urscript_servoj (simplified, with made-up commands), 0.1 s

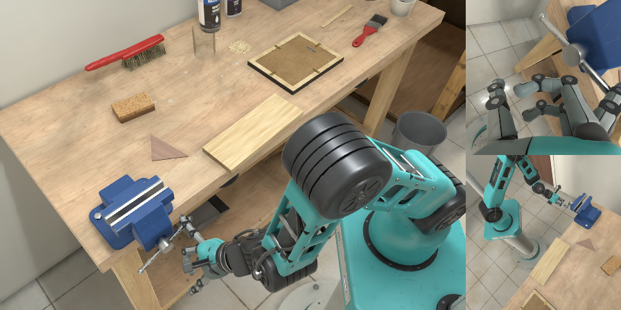R joints -30 42 136 37 -28 100, 491 78 901, 70 -21 -68, 27 -81 53, 106, tips 0 -64 122, 19 -18 82, 0 93 101, -19 -18 82. Camera 378 441 1721, 3 -63 -78, -100 -4 0
servoj([-0.5236, 0.7290, 2.3758, 0.6525, -0.4935, 1.7443])
rq_move(0)
set_thumb([0.000, -0.064, 0.122])
set_index([0.019, -0.018, 0.082])
set_middle([0.000, 0.093, 0.101])
set_ring([-0.019, -0.018, 0.082])

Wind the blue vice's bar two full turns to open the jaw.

servoj([-0.5275, 0.7785, 2.3906, 0.6766, -0.5398, 1.8033])
set_middle([0.000, 0.089, 0.105])
